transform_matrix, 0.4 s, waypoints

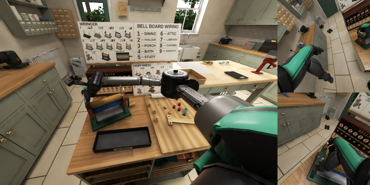R 606 22 190, 1 35 -94, 100 2 1, 51, tips 15 1 125, 15 90 126, 6 44 65, -10 41 57, -21 41 52. L 420 338 505, 0 0 -100, -100 0 0, 96, tips 15 12 123, 21 -106 124, 4 -106 125, -13 -107 122, -28 -104 102. Base. Head -29 35. Camera 90 -43 573, 70 -40 -59, -49 -87 1
right matrix: -0.020 1.000 0.006 0.606 0.938 0.017 0.347 0.022 0.347 0.012 -0.938 0.190; gripper: 0.051; thumb: 0.015 0.001 0.125; index: 0.015 0.090 0.126; middle: 0.006 0.044 0.065; ring: -0.010 0.041 0.057; little: -0.021 0.041 0.052
left matrix: -0.001 -1.000 -0.003 0.420 -1.000 0.001 -0.001 0.338 0.001 0.003 -1.000 0.505; gripper: 0.096; thumb: 0.015 0.012 0.123; index: 0.021 -0.106 0.124; middle: 0.004 -0.106 0.125; ring: -0.013 -0.107 0.122; little: -0.028 -0.104 0.102
base: 0.000 0.000 0.000
head: -0.512 0.609

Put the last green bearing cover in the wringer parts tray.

right matrix: -0.020 1.000 0.005 0.605 0.938 0.017 0.348 0.022 0.347 0.012 -0.938 0.233; gripper: 0.036; thumb: 0.016 0.026 0.124; index: 0.016 0.066 0.124; middle: 0.006 0.044 0.064
left matrix: -0.001 -1.000 -0.002 0.419 -1.000 0.001 -0.001 0.338 0.001 0.002 -1.000 0.505
